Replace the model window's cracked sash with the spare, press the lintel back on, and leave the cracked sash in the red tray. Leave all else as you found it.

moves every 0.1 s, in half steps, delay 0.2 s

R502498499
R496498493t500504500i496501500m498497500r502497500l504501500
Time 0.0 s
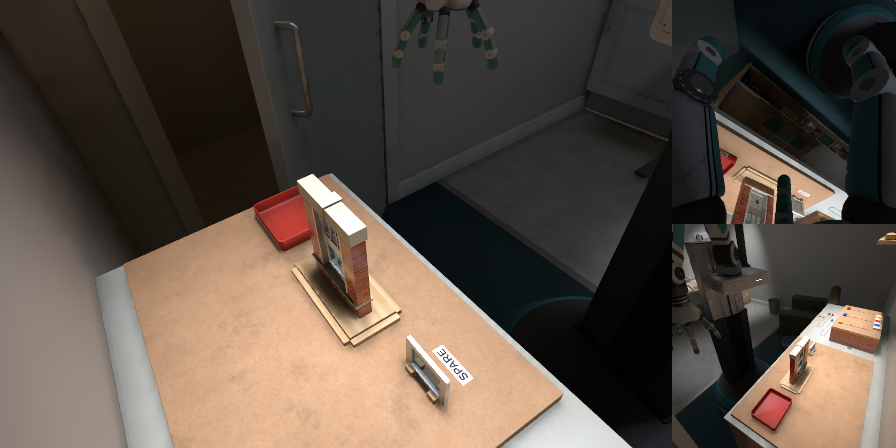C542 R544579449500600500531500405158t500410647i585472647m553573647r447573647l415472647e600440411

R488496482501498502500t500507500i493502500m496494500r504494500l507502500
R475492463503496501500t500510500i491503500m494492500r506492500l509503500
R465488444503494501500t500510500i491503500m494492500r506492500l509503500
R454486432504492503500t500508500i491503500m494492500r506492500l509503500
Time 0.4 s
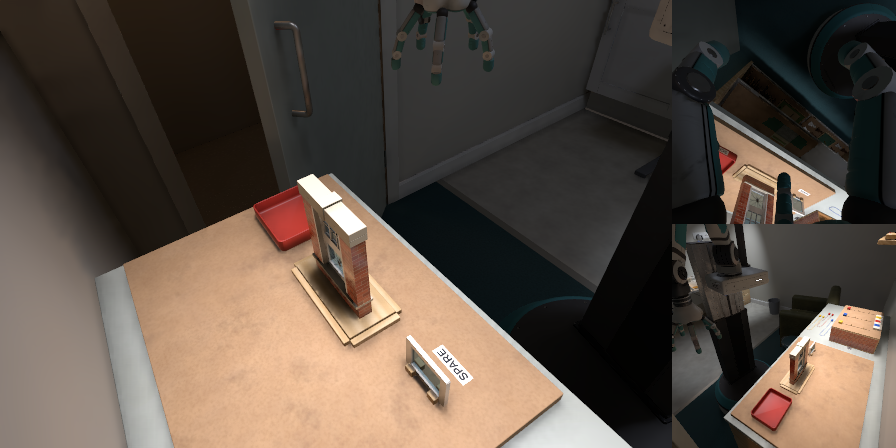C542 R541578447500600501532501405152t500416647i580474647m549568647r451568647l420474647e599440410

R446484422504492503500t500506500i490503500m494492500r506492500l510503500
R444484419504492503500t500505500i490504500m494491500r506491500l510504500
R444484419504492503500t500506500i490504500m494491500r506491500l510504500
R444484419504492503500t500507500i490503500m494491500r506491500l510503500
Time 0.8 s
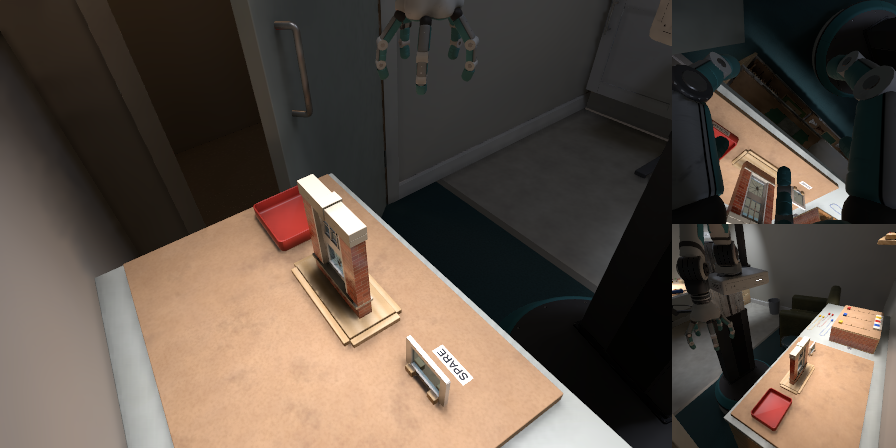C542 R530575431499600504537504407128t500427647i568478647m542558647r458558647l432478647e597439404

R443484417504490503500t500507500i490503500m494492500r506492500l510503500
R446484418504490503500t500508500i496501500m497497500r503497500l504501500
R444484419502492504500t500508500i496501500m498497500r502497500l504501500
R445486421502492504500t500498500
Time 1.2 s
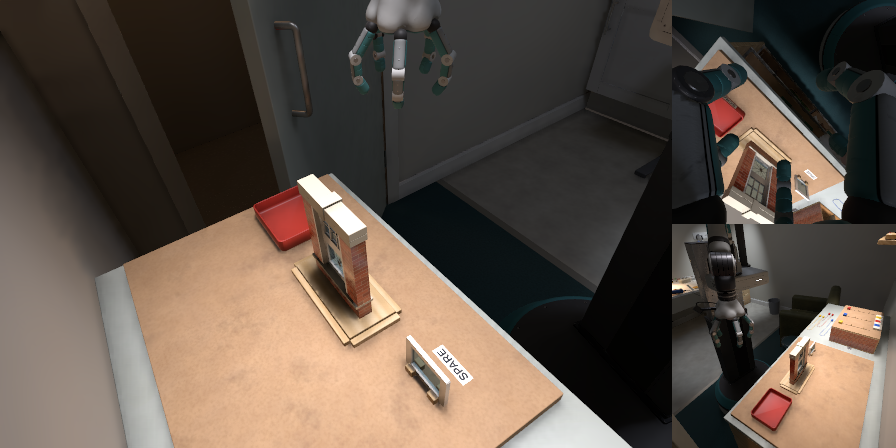C542 R518572413497600507543508410105t500435647i556482647m535547647r465547647l444482647e593440396

R444488419504492503500t500509499i480506497m488483497r512483497l520506497
R444494419503494501500t500501500i499500500m499499500r501499500l501500500
R442500420501496502500t500504500i504499500l496499500
R443508422t500502500i507498501m504506501r496506501l493498501
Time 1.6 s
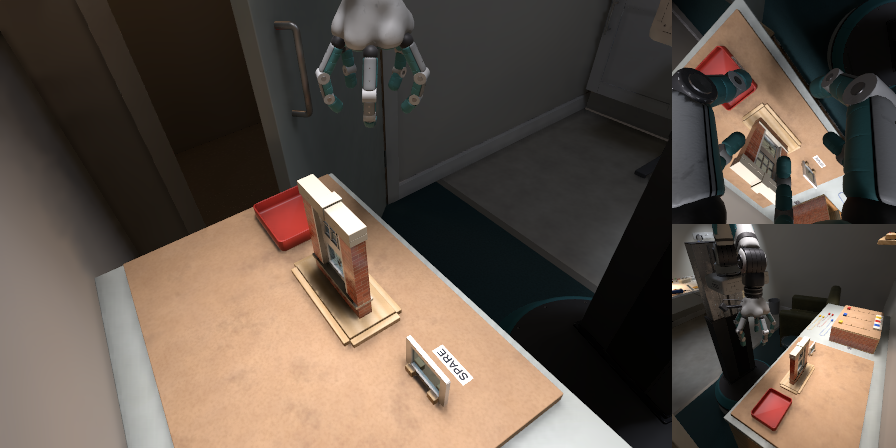C542 R505570395495599510548511413086t500442647i545485646m528539646r472539646l455485646e588442388

R445514421499498503500t500501500i504499500m502504500r498504500l496499500
R449516423
R453516430
R462514448
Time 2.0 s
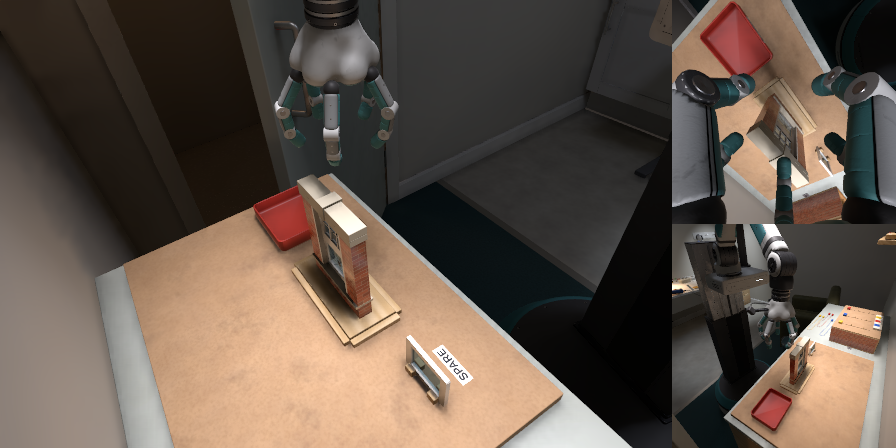C542 R492572377494599510550512414095t500444647i552483647m532545647r468545647l448483647e579449381

R475508466
R488502482
R497500495
hold
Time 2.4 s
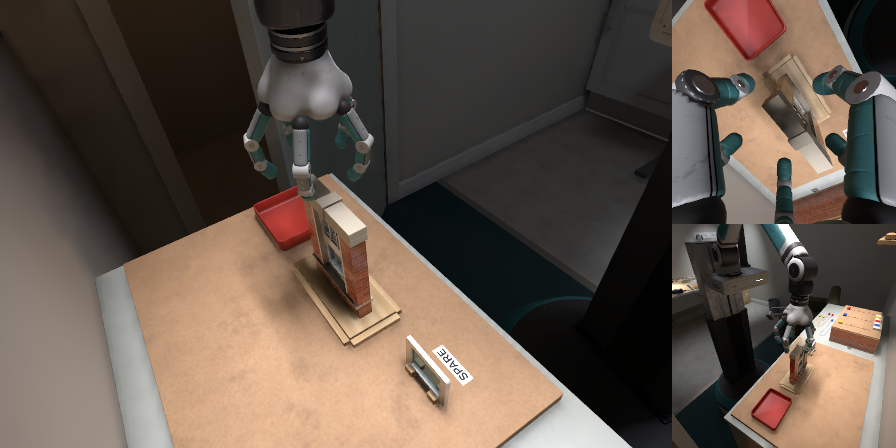C542 R484575367494599510550512414096t500444647i553483647m532546647r468546647l447483647e573456375

hold
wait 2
R504496503
hold
R502496504
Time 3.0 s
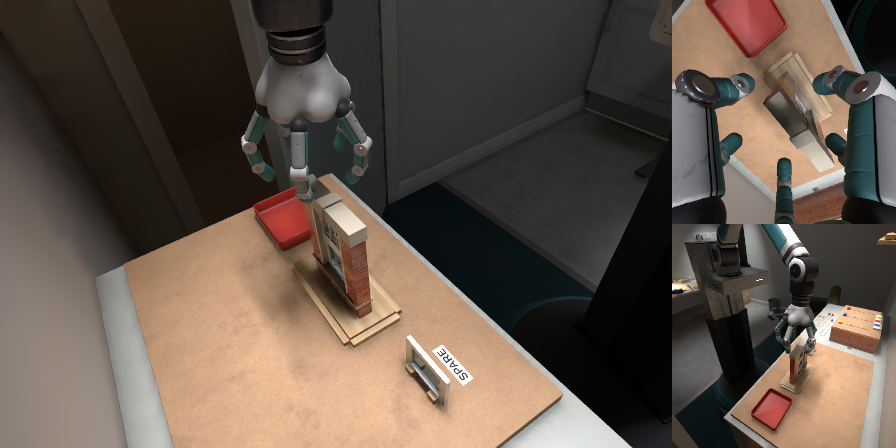C542 R484575366494599510550512414096t500444647i553483647m532546647r468546647l447483647e572457375

R502498504
hold
Rm500499500r500499500
R502508499t500504500i496501500m498497500r502497500l504501500
R501522497t500505500i495502500m497496500r503496500l505502500
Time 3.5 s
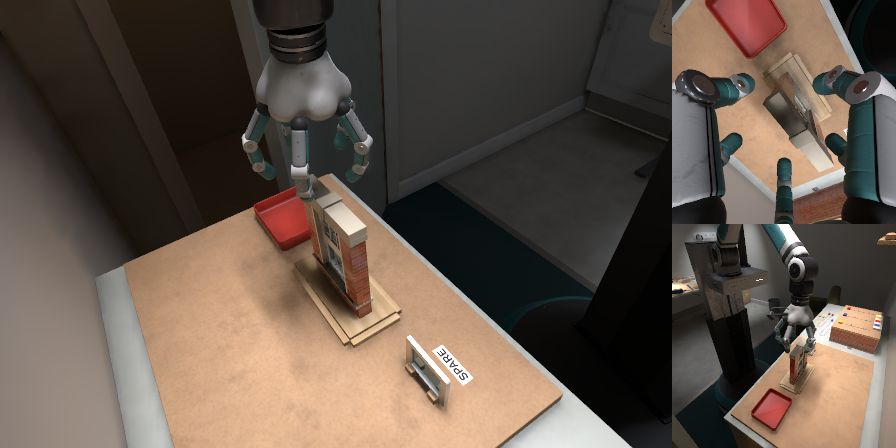C542 R484575367494599510550512414096t500444647i553483647m532546647r468546647l447483647e572456375

R500540496t500505500m497496500r503496500
R502558495t500505500i495502500m497496500r503496500l505502500
R503560496t500505500i495502500m497496500r503496500l505502500
R503546501t500506500i495502500m497496500r503496500l505502500
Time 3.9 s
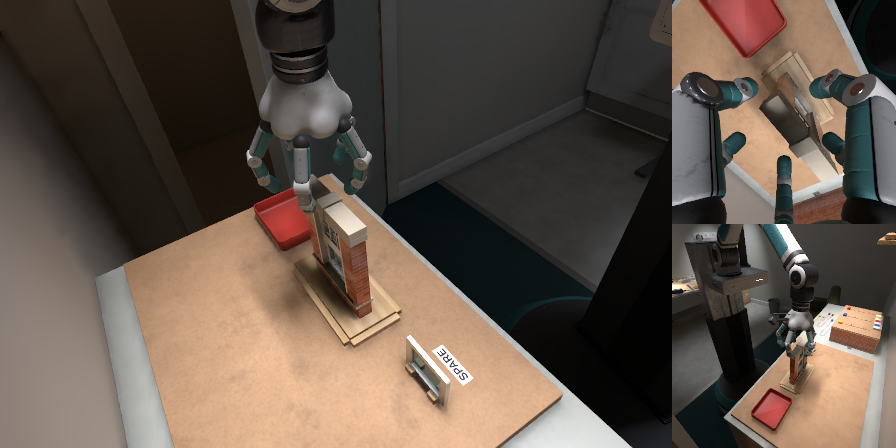C542 R484581366494599510550512414087t500449647i549484647m530542647r470542647l451484647e570459374

R504524503500500500500t500506500i495501500m497495500r503495500l505501500
R504508503t500506500i495501500m497495500r503495500l505501500
Rt500506500i495502500m497495500r503495500l505502500
Rt500506500i495502500m497495500r503495500l505502500
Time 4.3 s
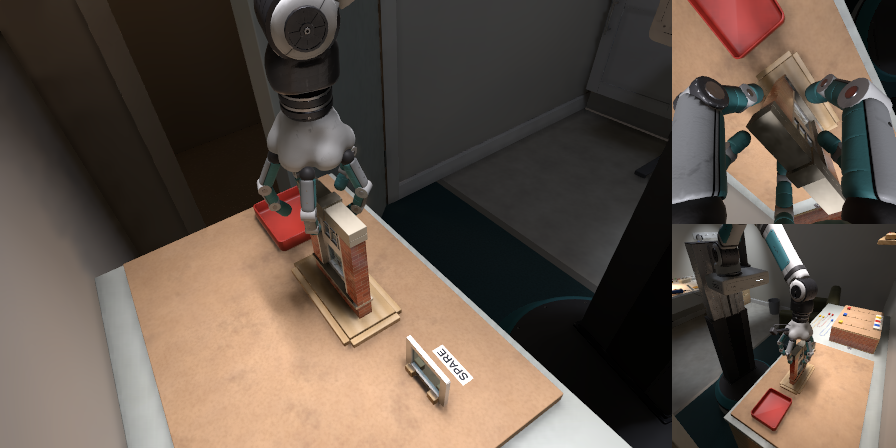C542 R484590365494599510550512414074t500456647i543486647m526537647r474537647l457486647e566464373

Rt500506500i495502500m497496500r503496500l505502500
R501498502t500506500i495502500m497496500r503496500l505502500
Rt500501500i495502500m497496500r503496500l505502500
Rt500500499i495501500m497496500r503496500l505501500
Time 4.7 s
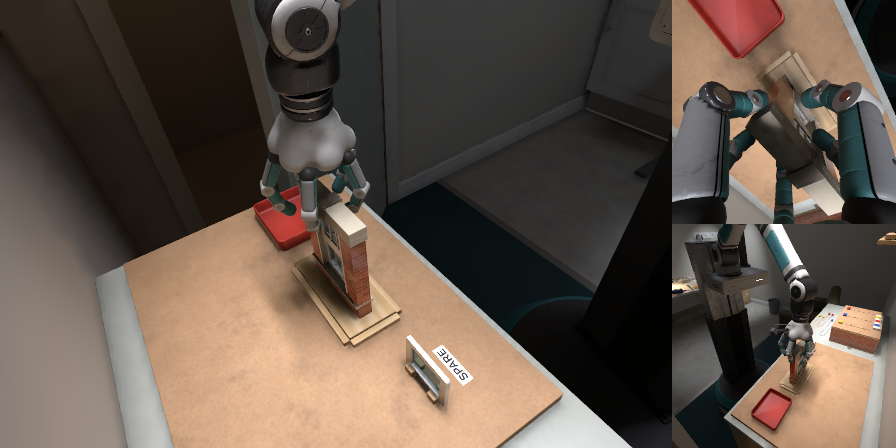C542 R484590365494599510550512414060t500463647i537488647m523531647r477531647l463488647e566464373

Ri495501500m497496500r504496500l505501500
Ri495501500m497496500r503496500l505501500
Ri495502500m497496500r503495500l505502500
Ri495502500m496495500r503495500l505502500
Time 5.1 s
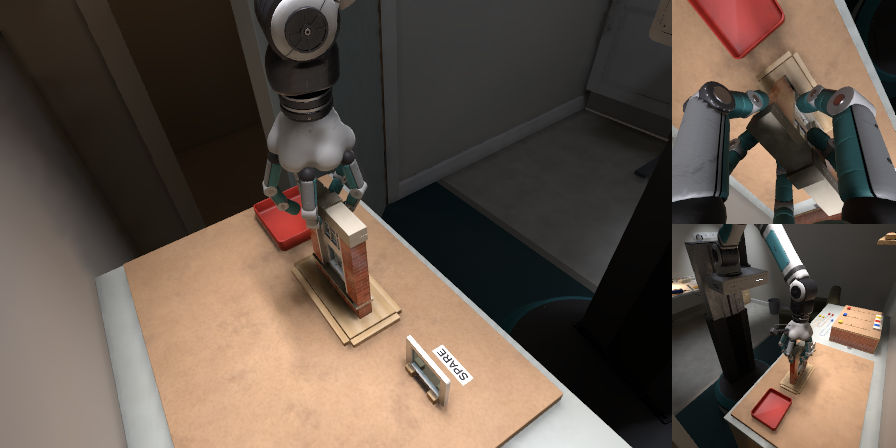C542 R484590365494599510550512414053t500462647i531490647m519526647r481526647l469490647e566464373

Ri495502500m496495500r504495500l505502500
Ri495502500m496495500r504495500l505502500
Ri495502500m496495500r504495500l505502500
Ri494502500m496495500r505495499l506502500
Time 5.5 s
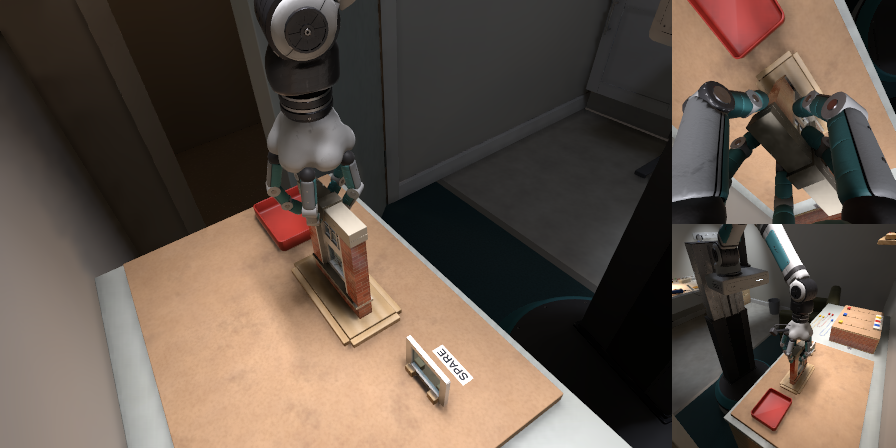C542 R484590365494599510550512414044t500462647i525492647m516521647r484521647l475492647e566464373

Ri494502500m496495499r506494499l506502500
Ri494502500m498499499r503499499l506502500
Ri494502500m499500499l506502500
Ri494502499l502500499
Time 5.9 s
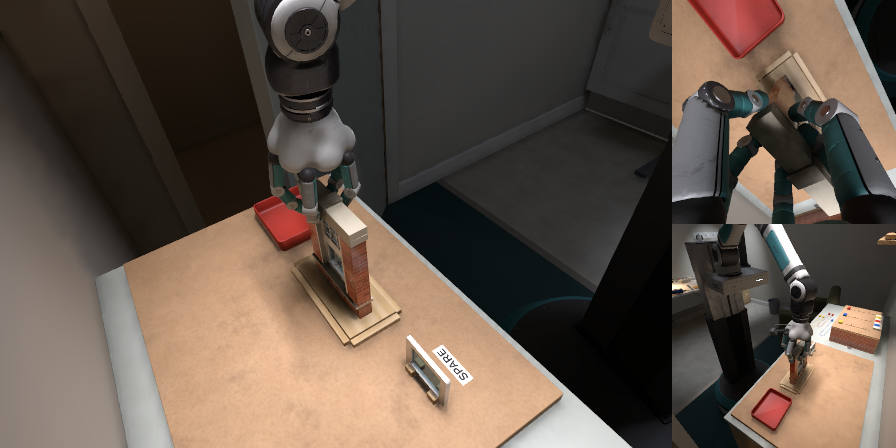C542 R484590365494599510550512414038t500462647i519494647m514517648r486517648l481494647e566464373

Rt500510497i486504492m489487492r511487492l514504492
Rt500525489i468510474m478471476r523471475l533510474
Rt500536478i456513453m471462456r530461455l545513453
Rt500534477i454513448l547512448
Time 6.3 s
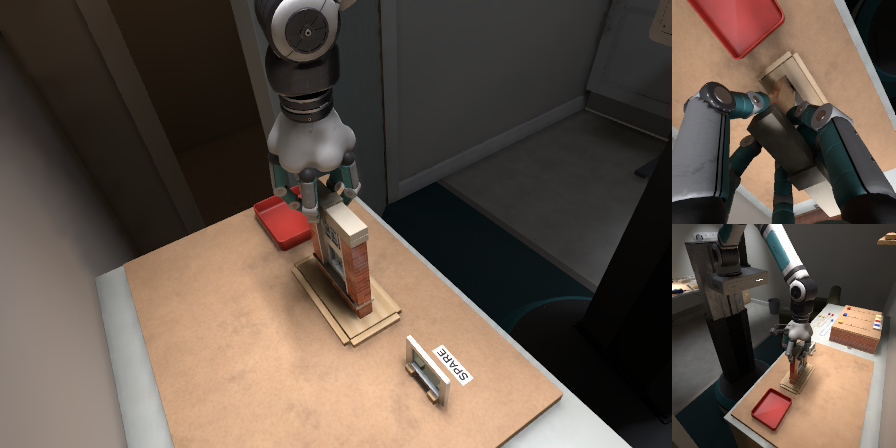C542 R484590365494599510550512414029t500467645i516496647m511513645r488513645l483496647e566464373

Rt500534478i455512449m475468460r526467459l547512449
Ri455512450l547511450
hold
hold
